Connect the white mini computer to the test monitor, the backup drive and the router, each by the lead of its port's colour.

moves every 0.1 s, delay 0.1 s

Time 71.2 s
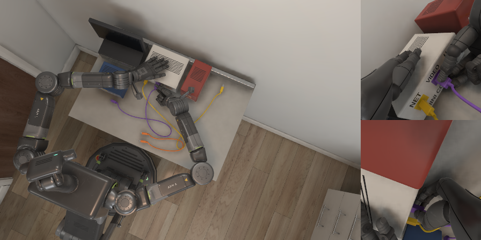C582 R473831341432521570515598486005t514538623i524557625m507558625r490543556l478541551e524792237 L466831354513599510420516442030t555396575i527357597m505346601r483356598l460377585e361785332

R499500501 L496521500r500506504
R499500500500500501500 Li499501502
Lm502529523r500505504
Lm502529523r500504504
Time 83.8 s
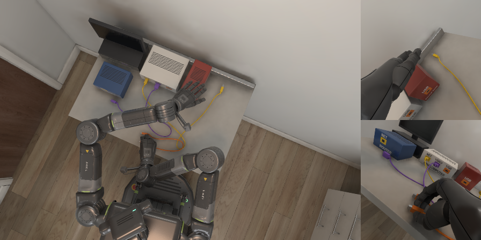C582 R456837272481592533514469594009t515534624i524557626m506558625r490540566l479539559e531769250 L510800313504600503429505429030t555396575i527356597m505346602r482355597l460377585e415766278

Rt501510497i499494498m500496498
Rt504533485i496484493m499487492r500501498l500500498
Rt508549468i494474486m498478485r500500497
Rt509551462i494472484m498475483r500500497l501500497
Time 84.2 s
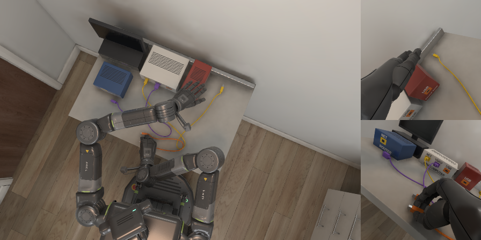C582 R456837272481592533514469594004t515537624i523556625m506555624r490540564l478539558e531769250 L510800313504600503429505429030t555396575i527356597m505346602r482355597l460377585e415766278

Ri494470483m498474483r500500497
Rt509550463r500500497l501501498
Rm498473482r500500497l500501498
Rr500500497l500500498
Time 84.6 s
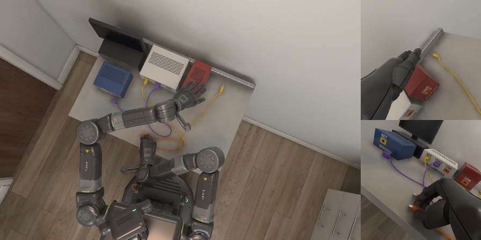C582 R456837272481592533514469594003t515538623i524556625m506556625r490540561l479540555e531769250 L510800313504600503429505429030t555396575i527356597m505346602r482355597l460377585e415766278

Ri493471483l500500498
Rr500501498l500501498
hold
R501499499
Rr499501499l500501499
hold
R501499499
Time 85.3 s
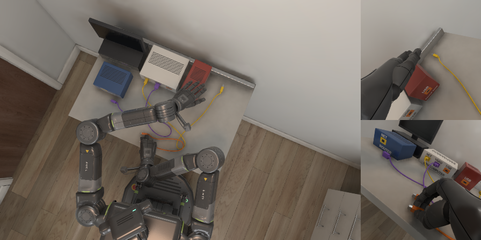C582 R456837272481592533514469594003t515538623i524555625m506556625r490542557l478542551e531769250 L510800313504600503429505429030t555396575i527356597m505346602r482355597l460377585e415766278

Rr500501499
hold
R500497499 L499499500
R500486500 L494502505500501500500
R501475501499501502500 L487505513500502500500
R505470506497505506500 L478509523500503500500
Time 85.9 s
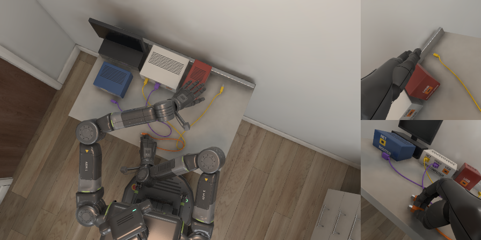C582 R456833273480592533514470594003t515538623i524555625m506556625r490542556l478542551e533767249 L508801315504600503428505430030t555396575i527356597m505346602r482355597l460377585e413767278

R509474512494509511500 L471512531500504500500
R511480517492511514500 L467515535500504500500
R511485518492511516500 L467515536501504500500
R512487517492512516500 L467515536501505500500
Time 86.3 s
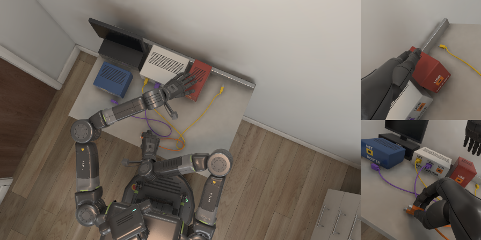C582 R459824278468591527531483594003t515538623i524555625m506556625r490542556l478542551e543766247 L496807329504600503425505434030t555396575i527356597m505346602r482355597l460377585e405774279

R512488516492512516500 L466515536501505500500
R512488516492512515500 L467517535500505500500
R511490517492512515500 L469519532500504500500
R511493517492512516500 L476524525500503500500e497514501
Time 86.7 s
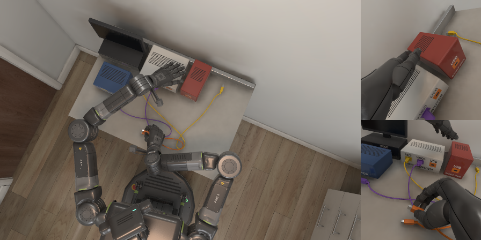C582 R463820284456586524546499589003t515538623i524555625m506556625r490542556l478542551e549769245 L485813341504600503421505439030t555396575i527356597m505346602r482355597l460377585e402779280

R511497516492512516500 L485526516
R511500515492512515500 L493524507501501501500
R511501515492512515500 L498519501
R510502515492512515500 L500515499
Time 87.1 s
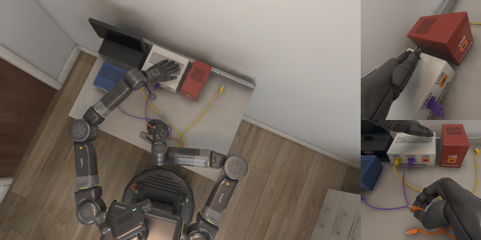C582 R466820291442578523558519579003t514538623i524555625m506556625r490542556l478542551e555775244 L479823347504600503419505441030t555396575i527356597m505346602r482355597l460377585e400785280

R510502515492512516500 L501514498
R510502515491512516500 L500513498
R511502515491512516500 L500514498m500503503
R510502515492512515500 L499515498m500503503
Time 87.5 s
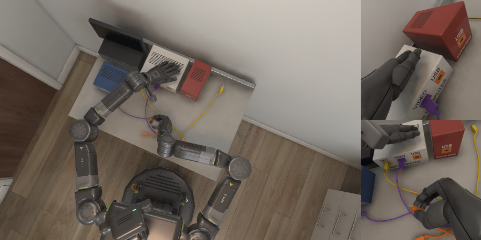C582 R470820298429566525564544564003t514538623i524555625m506556625r490542556l478542551e561783242 L479829347505600505419507441031t555396575i527356596m505344599r482355597l460377585e399788280

R510503516492512515500 L499518498m499503503r500501501
R510504516492512515500 L499521498m500504505
R511503516492512516500 L499523498m500504505r501501502
R510503516492511516500 L499521498m499507508r500501502
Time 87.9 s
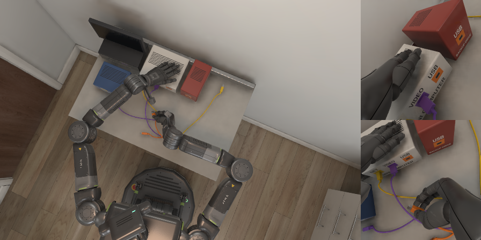C582 R473821304421553531562563547003t514538623i524555625m506556625r490542556l478542551e563789240 L478831347509599508420512441035t555396575i527353592m505341594r482352593l460377585e397791279

R510503517492512516500 Li500504505m499509511
R510503517491512515500 Lm499511513r500504506
R510502516492512515500 Li500505507m499512514
R510503516492512516500 Li500506507m499512515r500505507
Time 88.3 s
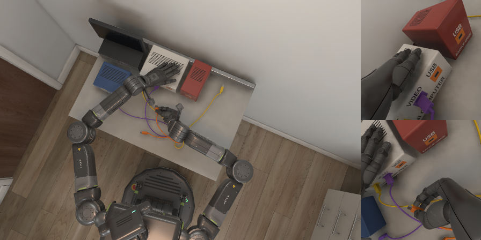C582 R476822311417541539553579530003t514538623i524555625m506556625r490542556l478542551e565794239 L479832347511599509420514442035t555396575i527352592m505341594r482351592l460377585e396792279

R510503516492512516500 Li500507508m499513515r500506507
R510503516491512515500 Lm499514515
R509503516491512515500 Li501508509m499514516r501505506
R508503516492512516500t510549464m498473481 Lm499514516r501506507
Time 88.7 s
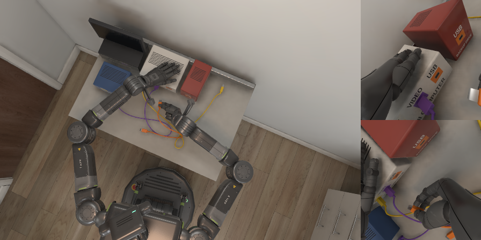C582 R480823317417530547540590514003t514538623i524555625m506556625r490542556l478542551e565798238 L479832348511599510420515442033t555396575i526354594m504342596r482353594l460377585e396792279

R508503516492512516500 Li501508509m500515516r501507508
R509503516492512515500 Li501509509m500514515
R509504516492511515500 Li501509509m499515516r501507508
R508508514493509513500 Li500509509r501508508
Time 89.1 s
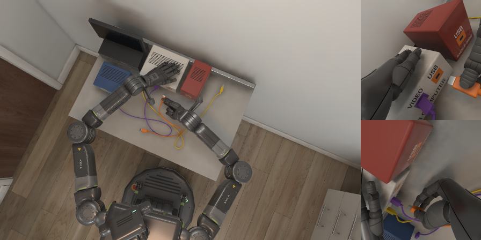C582 R483824324421517559519598497003t515538623i524555625m506556625r490542556l478542551e564804238 L479831348511599510420515442032t555396575i527356595m504343598r482354596l460377585e396792279

R506512513495507509500 Lm499515516
R505515511497505505500 Li500509509m499516516
R504515508 Li501509509m500517517
R503510504 Li501509510m500518517
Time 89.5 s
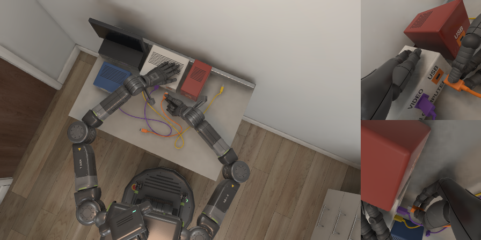C582 R485829329424513564510599491003t515538623i524555625m506556625r490542556l478542551e563808237 L479831348512599510420515442031t555396575i527357596m504344599r482355597l460377585e396792279

R501504502 Lr502507508
Lm499518517
Li501508508m499518517
Lm499519517
Lm499519518r502506506
hold
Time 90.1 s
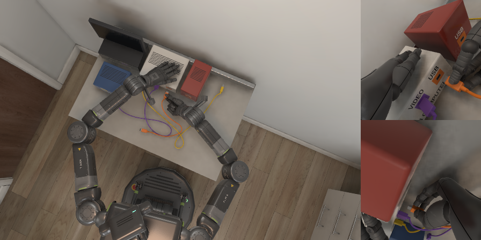C582 R486830329424513564510599491003t515538623i524555625m506556625r490542556l478542551e563809237 L480831348512599510420516442030t555396575i527357598m504345600r482356598l460377585e396792279

R500499501 L496521496492500509500i500507507m499519518
Lm499520518
Lr502505505
Li501506506
Lm499521518
hold
R501501504499500499500
R503502509498500496500 Lm499521519r501504504
R503502510497500495500 Lm500522519
Li500505505
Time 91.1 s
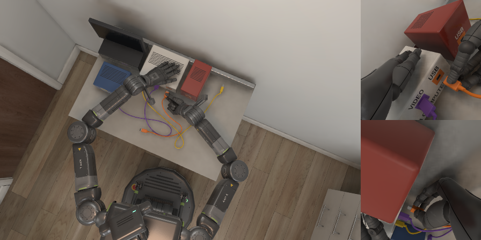C582 R486831331425517564513599490003t515538623i524555625m506556625r490542556l478542551e560807239 L480831348512599510420516442030t555396575i527357598m504345600r482356598l460377585e396792279

hold
Lm499523520
hold
hold
R502499505 Lm499524521
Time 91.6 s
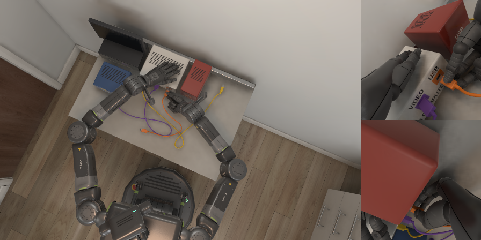C582 R487831332425519563515598488003t515538623i524555625m506556625r490542556l478542551e560806240 L480831348512599510420516442030t555396575i527357597m504345600r482356598l460377585e396792279

R504499508499499499500
R503499508500499501500 Li501505505
R503499505501500502500 Lm500525521r502503504
R503499505500501499500i493470482 Li501504505
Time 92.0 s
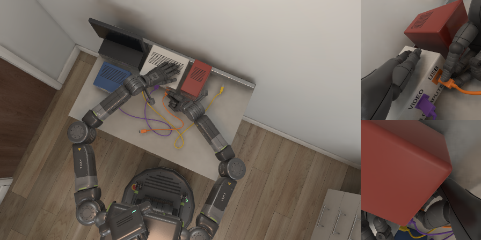C582 R487831333424518562514598488003t514538623i524555625m506556625r490542556l478542551e559807240 L479831348512599510420515442030t555396575i527357597m504345600r482355598l460377585e396792279

R503498506498502495500 Lm500526522
R503498505499502496500
R503499505501501501500 Li501504504r501503503
R503499505 Li501505505m500527522
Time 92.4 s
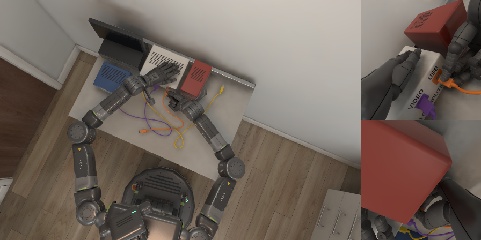C582 R487831334425521563517598487003t514538623i523555625m506556625r490542556l478542551e558805241 L479831348512599510420515442031t555396575i527357597m504345600r482355598l460377585e396792279

hold
Li501504504m500528522
Li501504504m500528522
hold
R503498507500502500500 Lm500528523
R504497509498503501500
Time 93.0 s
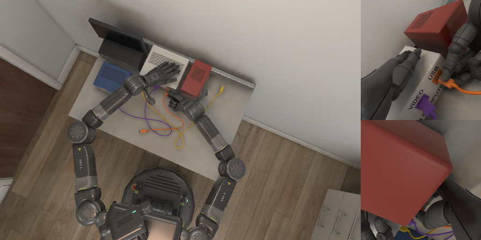C582 R487831334425521563516598487003t514538623i523555625m506556625r490542556l478542551e558806241 L480831348512599510420515442030t555396575i527357597m504346601r482356598l460377585e396792279

R506496512497503502500 Lm500529523
R507495513497503502500
R507495513498503502500t511550463i494471483m498473482
Lm502530524
